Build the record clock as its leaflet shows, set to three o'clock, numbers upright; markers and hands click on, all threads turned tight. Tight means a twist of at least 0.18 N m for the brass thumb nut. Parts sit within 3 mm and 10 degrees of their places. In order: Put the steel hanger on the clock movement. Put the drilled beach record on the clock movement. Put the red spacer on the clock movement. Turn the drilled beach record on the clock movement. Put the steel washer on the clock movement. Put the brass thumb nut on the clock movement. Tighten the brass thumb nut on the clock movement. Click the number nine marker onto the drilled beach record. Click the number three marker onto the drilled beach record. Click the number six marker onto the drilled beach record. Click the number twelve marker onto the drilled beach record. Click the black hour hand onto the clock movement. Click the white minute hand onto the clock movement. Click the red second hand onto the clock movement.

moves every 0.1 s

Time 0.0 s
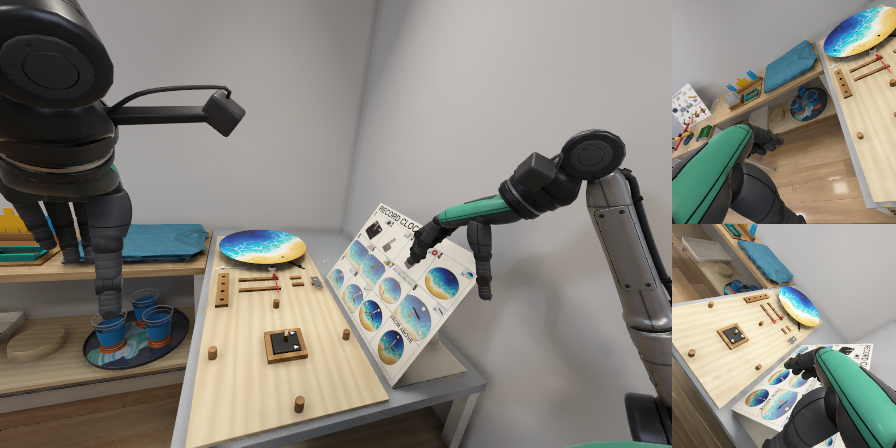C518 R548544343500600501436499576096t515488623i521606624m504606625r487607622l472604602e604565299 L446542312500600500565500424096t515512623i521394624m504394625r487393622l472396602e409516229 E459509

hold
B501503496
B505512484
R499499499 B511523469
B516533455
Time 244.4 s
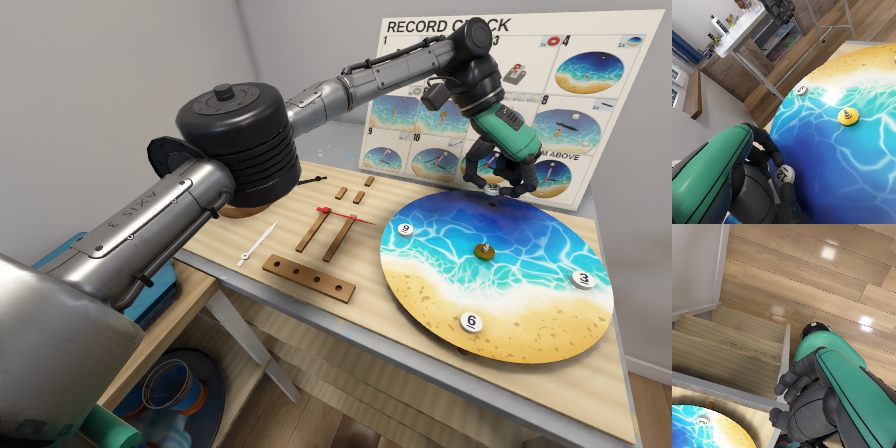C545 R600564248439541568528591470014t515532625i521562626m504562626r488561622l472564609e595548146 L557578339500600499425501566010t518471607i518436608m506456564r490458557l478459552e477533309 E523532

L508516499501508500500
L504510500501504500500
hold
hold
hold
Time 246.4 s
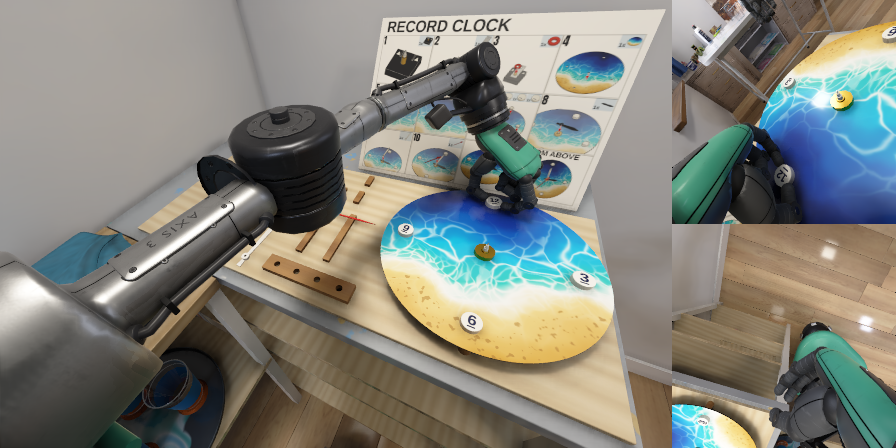C545 R600564248439541568528591470014t515532625i521562626m504562626r488561622l472564609e595548146 L560586339500600500433500575012t518472607i518435608m506456564r490458557l478459552e486536304 E523532

Lt500503500
Li500498500m500500502r500501501l500501501
Lt499500499m500501505r500500503
Li499499500m500500506r500500504l501502503
Lm500500506r500501503l501502503
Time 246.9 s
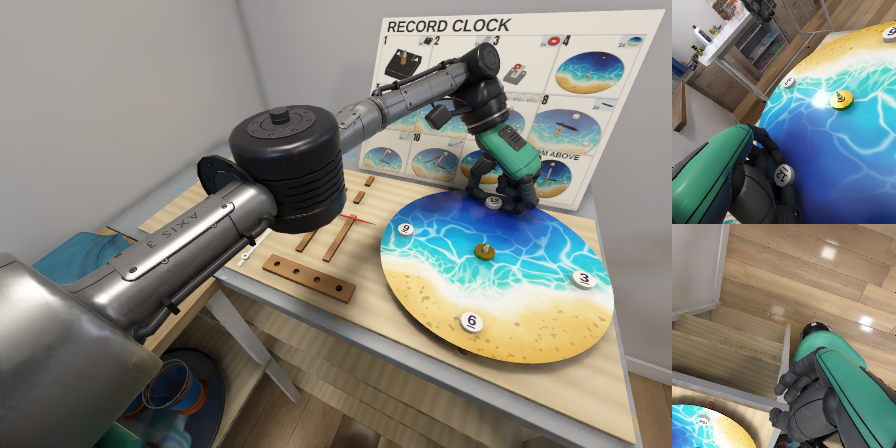C545 R600564248439541568528591470014t515532625i521562626m504562626r488561622l472564609e595548146 L560586339500600500433500575015t518474606i517432608m506456570r490458561l479461555e486536304 E523532

L500497500m500500505r500500502l501502503
L500493500r500500502l500500502
L500492500r500500502l500500502
Lr500500502
Lr500500502l500500502
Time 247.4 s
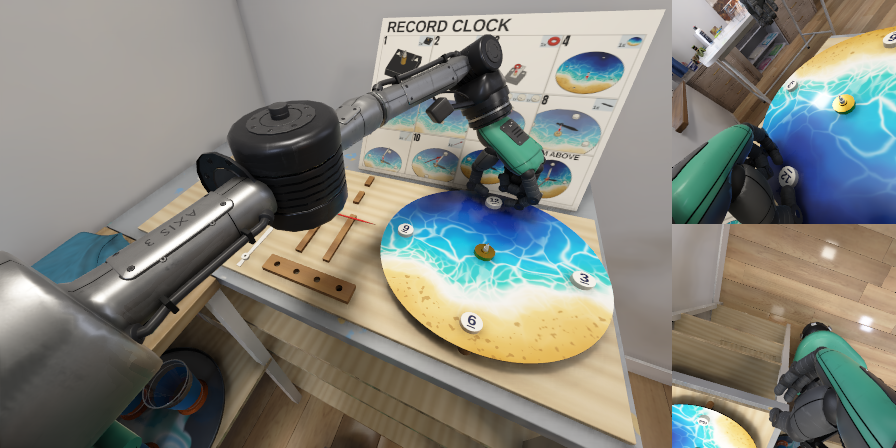C545 R600564248439541568528591470014t515532625i521562626m504562626r488561622l472564609e595548146 L560584339500600500433500575015t517474606i517432608m506456574r490459564l479462558e486535304 E523532

L499499500
Lr500501501
Lr500501501
hold
Lt500494500i501505500
Lt500490500
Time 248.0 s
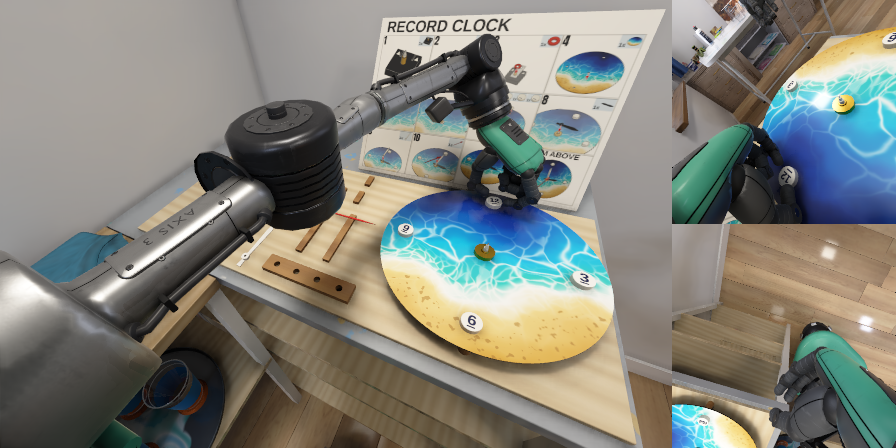C545 R600564248439541568528591470014t515532625i521562626m504562626r488561622l472564609e595548146 L560583339500600500433500575011t517471606i518434608m506456574r490459566l479461559e486535304 E523532

Li501505500
Lt500499500i500505500
Li500505500
Lt500501500
Lt500498500
Lt500500499i500502499
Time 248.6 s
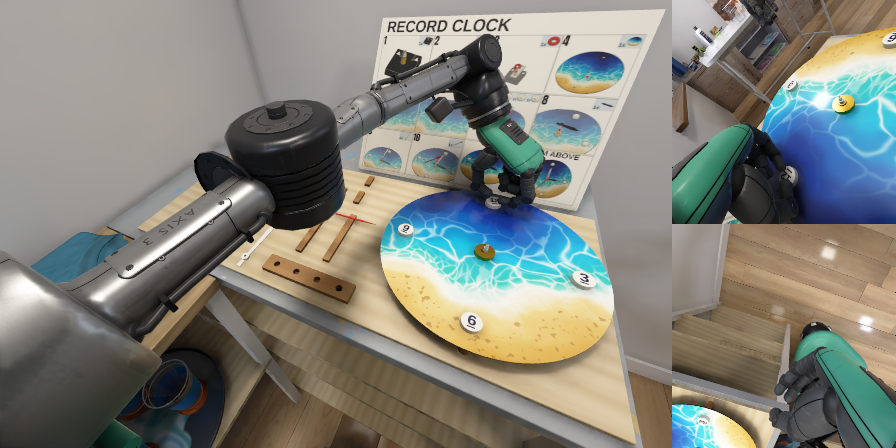C545 R600564248439541568528591470014t515532625i521562626m504562626r488561622l472564609e595548146 L560583339500600500433500575003t517467607i518441608m507456574r490459566l479461559e486535304 E523532

Lt501496497i501506497m500500499r500500499l500499499
Lt500500499i500501500m500500501r500500501l500499500
Lt500497499i500503499m500500499r500500499
Lt500500502i500497501m500500501r500500501
Li500498501
hold
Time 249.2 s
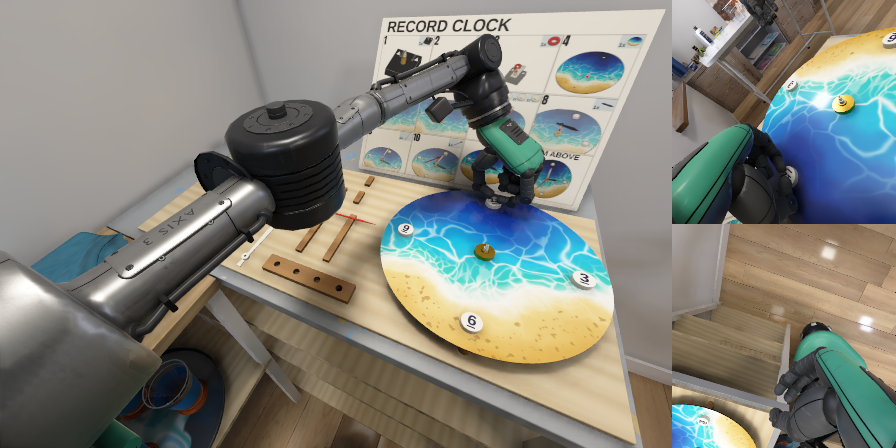C545 R600564248439541568528591470014t515532625i521562626m504562626r488561622l472564609e595548146 L560583339500600500433500575000t518465606i519442608m507456574r490460566l478460559e486535304 E523532

L501501499
L501504498
L501506498
L500507499
L500509499i499499501
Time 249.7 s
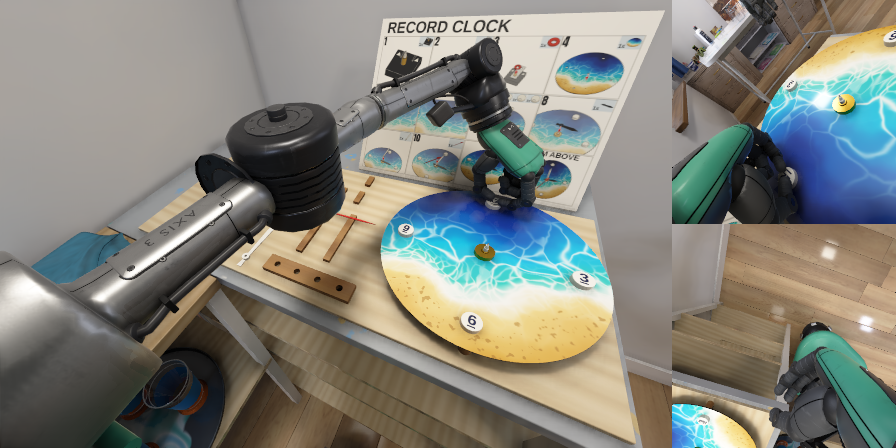C545 R600564248439541568528591470014t515532625i521562626m504562626r488561622l472564609e595548146 L560584339500600500433500574000t518464605i519443607m507456574r490460566l478460559e486536305 E523532

L500511500t500500501
L500513500i499498502
L500514500t500499502
L500515500t501499501i500499502r500500499
Lt501497500i500502500m500500498r500500498l501500499
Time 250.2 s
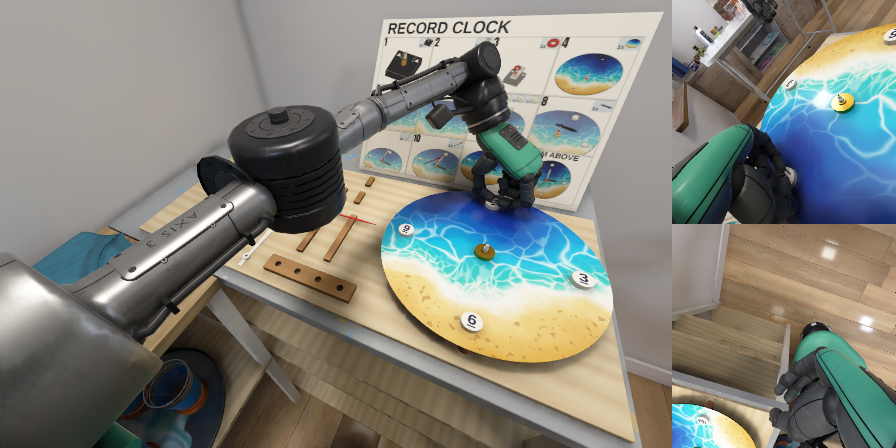C545 R600565248439541568528591470014t515532625i521562626m504562626r488561622l472564609e595548147 L560585339501600500433500574000t517464604i519443605m507456574r490459566l478460559e486536305 E523532

Lt501494499i501504500m500500497r500500497l501500497
Lt501493498i501506499m500500497r500500497
Lt501494499m500500497r500500497l500500498
L498507502t501498501i500502501
L498496502t500504503i499497503m500500501r500500501l500500501
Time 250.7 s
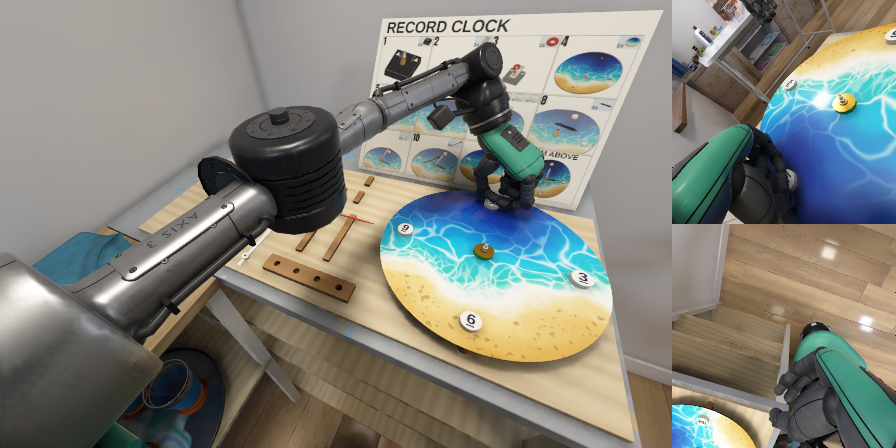C545 R600564248439541568528591470014t515532625i521562626m504562626r488561622l472564609e595548147 L561585339500600500433500575000t517459602i520446603m507456570r490460562l479460556e486536305 E523532

L497483503t500509504i498491504m500501503l500500502
L496469503500499500500t500510504i498489503m500501503r500499503
L487469506500495500500t500508503m499500502r500500502l500500502e477483513
L471480513500490500500t500504501m499499502r500500502
L458491519500485500500
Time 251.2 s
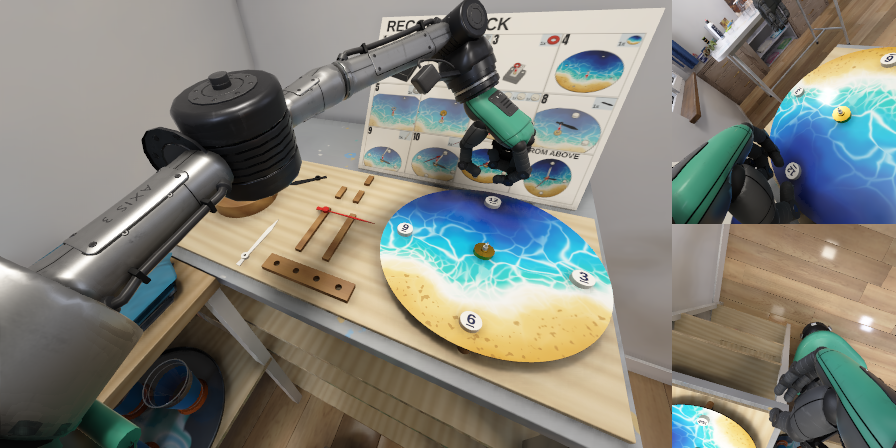C545 R600564247439540568527591470014t515532625i521562626m504562626r488561622l472564609e595548146 L551573343499600501426499567009t517470607i518435608m506457574r490459565l479460559e474530310 E523532

L452495523499483499500m500500501
L450498523499482499500e440499512
L450500523499481500500l500501501e444498505
L450500523500481500500e448498501
L450501524500482500500e452499497
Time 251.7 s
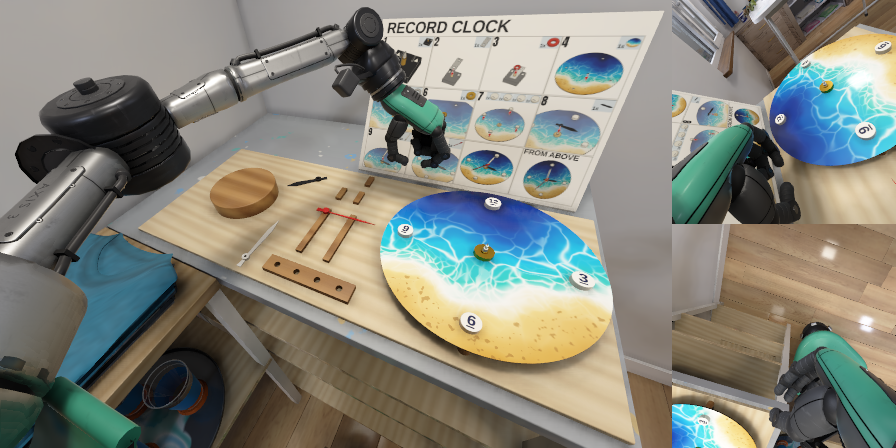C545 R600564248439541568527591470014t515532625i521562626m504562626r488561622l472564609e595548146 L525573356500600501407500537010t517471607i518435608m506457574r490459566l478461560e442529316 E523532

L450501524499482500500e456500494
L450499524499481500500e460499492
L450499524500482501500e464498490
L450499524500482501500
L451502523500482500500
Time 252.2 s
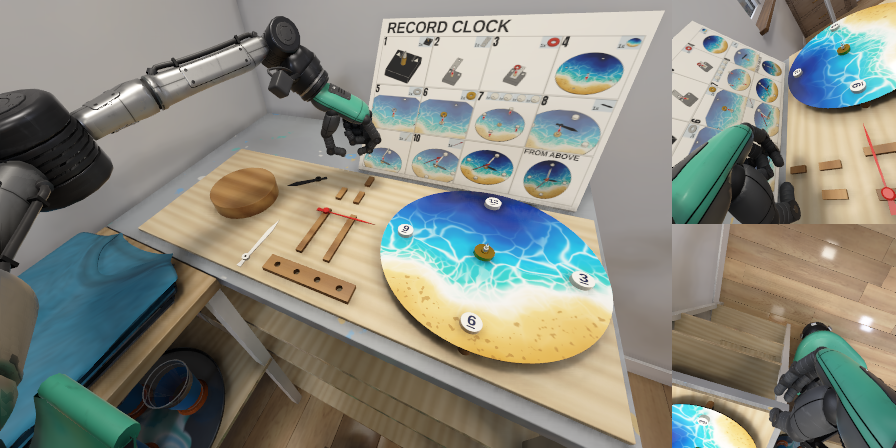C545 R600565248439541568528591470014t515532625i521562626m504562626r488561622l472564609e595548146 L497573369500600500400500503010t517471607i518435608m506457574r490459566l478461560e420529312 E523532

L455506522500483500500
L461511518500486500500
L473515513500490500500
L483518508500493501500
L489519505500496501500e495502497
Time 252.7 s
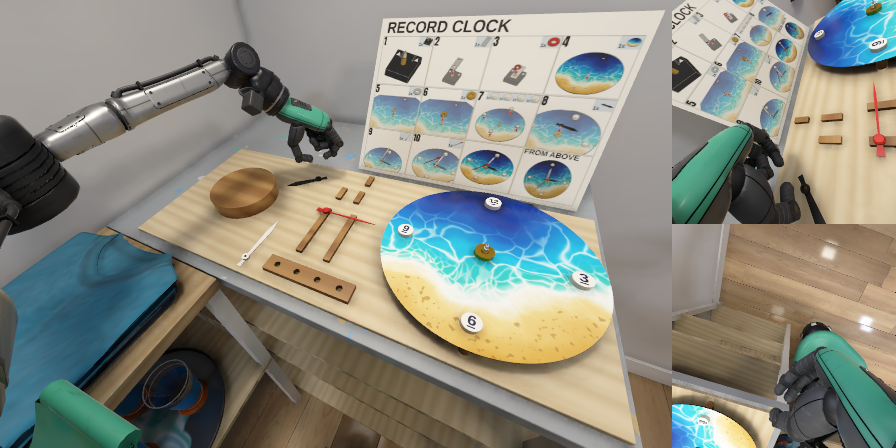C545 R600564248439541568528591470014t515532625i521562626m504562626r488561622l472564609e595548146 L481580377500600500402500482010t517471607i518435608m506457574r490459566l478461560e410532307 E523532

L493515503500498500500
L497507502501499500500
hold
hold
L501507498
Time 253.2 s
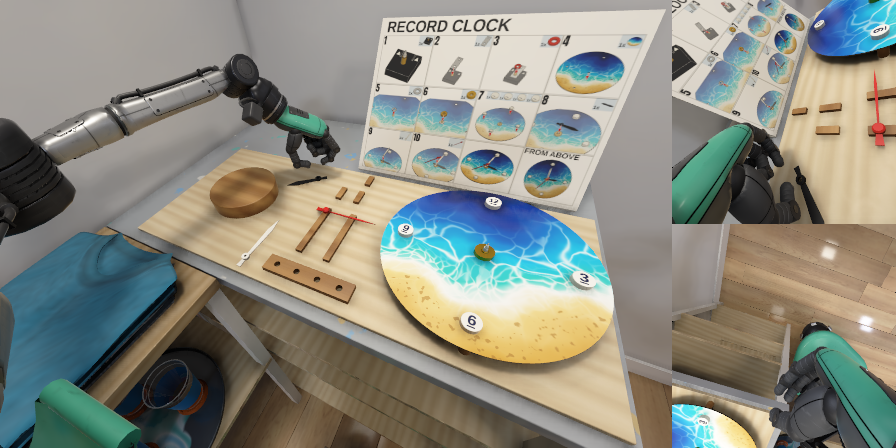C545 R600564248439541568528591470014t515532625i521562626m504562626r488561622l472564609e595548146 L480584377500600500402500480010t517471607i518435608m506457574r490459566l478461560e409532307 E523532

L502514497
L502515497
L501512498
L500511499
L500510499
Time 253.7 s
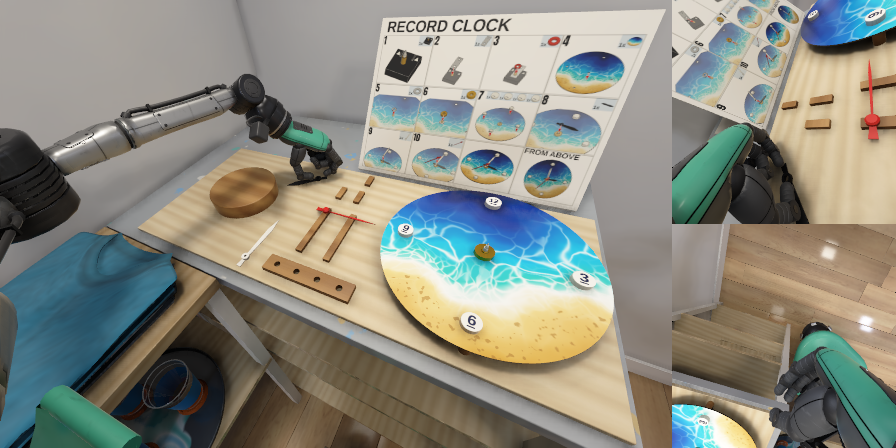C545 R600564248439541568528591470014t515532625i521562626m504562626r488561622l472564609e595548146 L481591376500600500402500481010t517471607i518435608m506457574r490459566l478461560e409535307 E523532

L500505500
L500501500
hold
hold
Lt500495500i500505500
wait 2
Lt500501500i500505500
